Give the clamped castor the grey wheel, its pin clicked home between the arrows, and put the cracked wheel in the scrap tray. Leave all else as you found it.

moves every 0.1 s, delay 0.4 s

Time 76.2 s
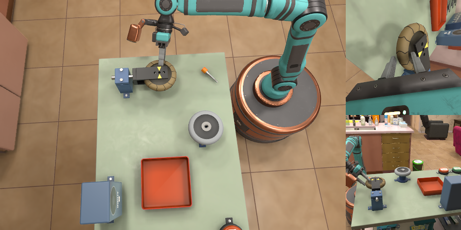C573 R489733376490570430490429430030

hold
R504498501
R508498503
R516498505
R523498508
R531498510
R536498512
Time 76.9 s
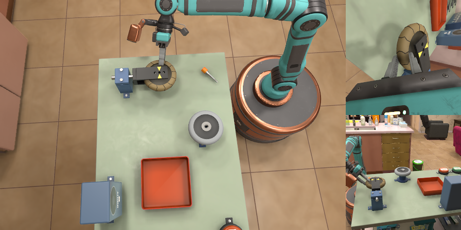C573 R490733376490570430490429430029

R540497513
R541497513
R541497513
R539496511
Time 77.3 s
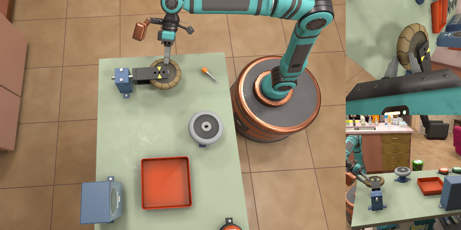C573 R499733379490571430490429430029

R534490505
R527484498500501500500
R519474487500503500500
R510468477500504500500
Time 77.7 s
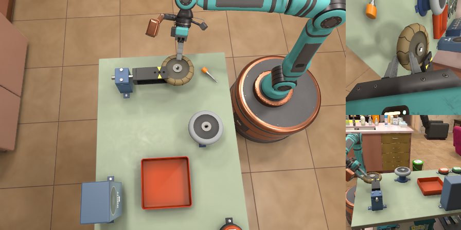C573 R512732383490571430490429430029

R502466465500505500500
R496469456500505500500
R493477449500506500500
R492486444500507500500
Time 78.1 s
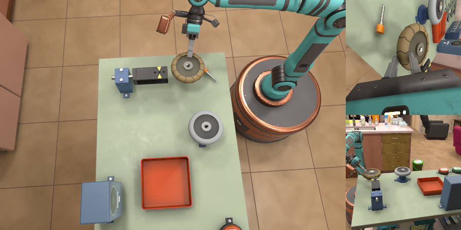C573 R520727382489571431488430430029

R491496441500507500500
R490503438500507500500
R490508436500508500500
R489510436500508500500
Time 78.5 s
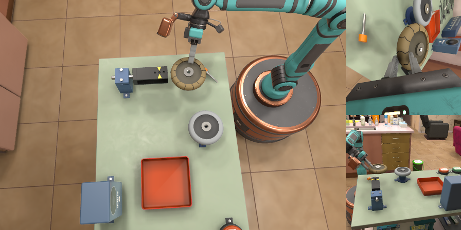C573 R518717364483572433482431430029

R490510436500508500500
R490510436500508500500
R490511436500508500500
R490511436500508500500
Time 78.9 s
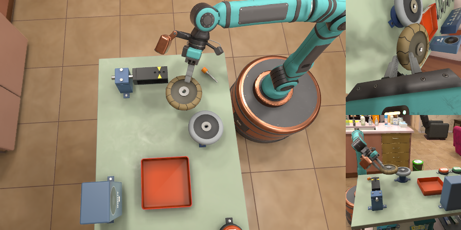C573 R514720342478574436475432431029

R490511436500508500500
R490510436500508500500
R490510436500507500500
R490511436501507500500
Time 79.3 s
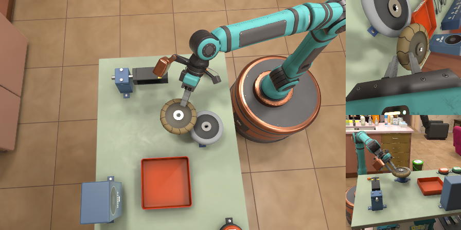C573 R511724319472575440468433433029

R490511437501508500500
R490510437500508500500
R491509441500507500500
R492508445500506500500
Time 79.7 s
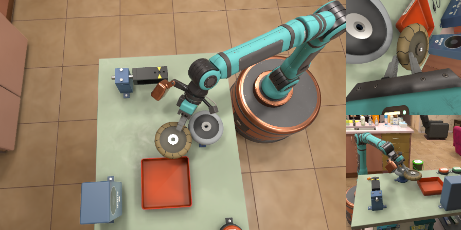C573 R507728299467576443462435435029

R493506454500506500500
R495505462500505500500
R497502474
R498500484499502501500
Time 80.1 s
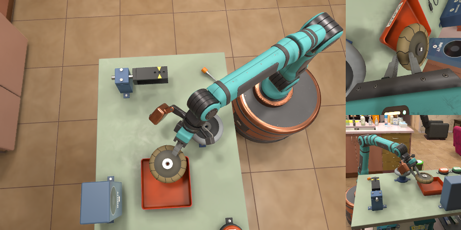C573 R503732277463577448456436437029

R499499492
hold
hold
hold
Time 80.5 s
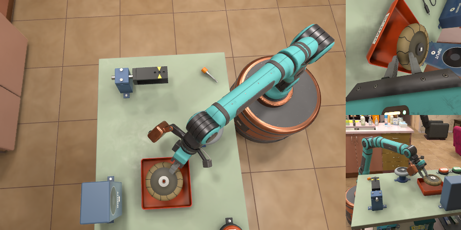C573 R501735264461578451452437439029

hold
hold
R502497502
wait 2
R501497501
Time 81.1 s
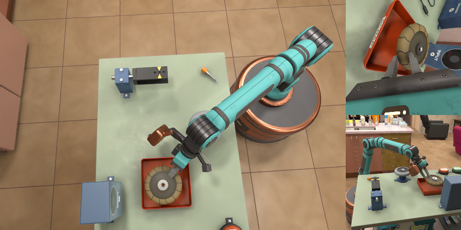C573 R501735263460577451452436440029

hold
R501497501
hold
R501499501
R501502501
R501508501
R502514501500500500500
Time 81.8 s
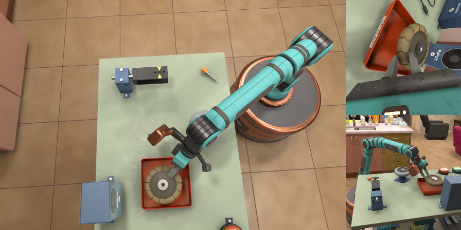C573 R501735263460577451452437440029

R502519501
R502521501
R502518501
R502514502
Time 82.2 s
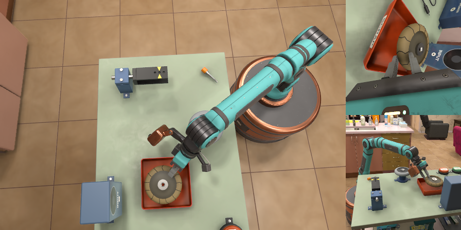C573 R501739263460578451451437440029

R501509501
R501505501
R501502501
hold
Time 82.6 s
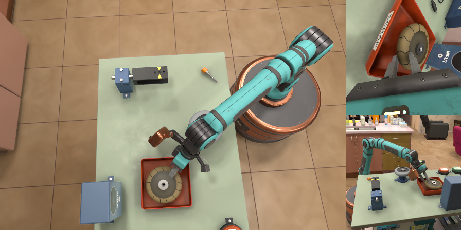C573 R501746263460578451451437439029

R501498501500500500511
hold
hold
hold
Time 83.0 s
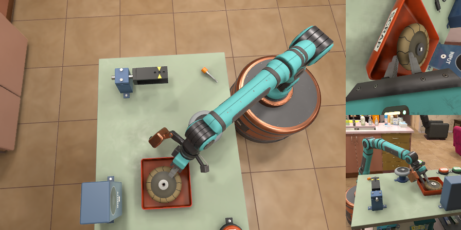C573 R501748263460578451451437439029

hold
hold
R503495502
R504490504
R508481508
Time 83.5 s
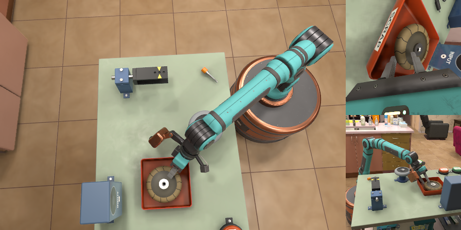C573 R501747263461578451451437439040

R510474513
R514469519499498500500
R517467525499497500500
R521466533499494500500
R524468540499493501500
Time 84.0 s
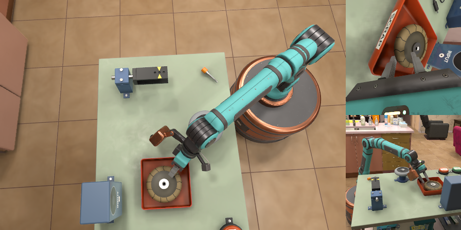C573 R503741266460578451451437439040

R528472547498491501500
R531476552498489501500
R533481556498488501500
R533486557498488501500
